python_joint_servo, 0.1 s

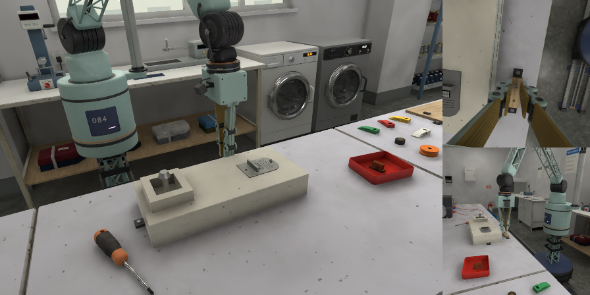R joints -23 46 104 0 30 113, 737 306 52, 0 0 -100, -100 0 0, 18. Torso joints 146. Camera 1455 -29 461, -82 36 -45, 43 90 -5
arm.servo_j([-0.409, 0.798, 1.821, -0.001, 0.525, 1.981])
arm.gripper.move(0.018)
torso.move(0.146)

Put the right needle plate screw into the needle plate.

arm.servo_j([-0.409, 0.811, 1.821, -0.001, 0.510, 1.981])
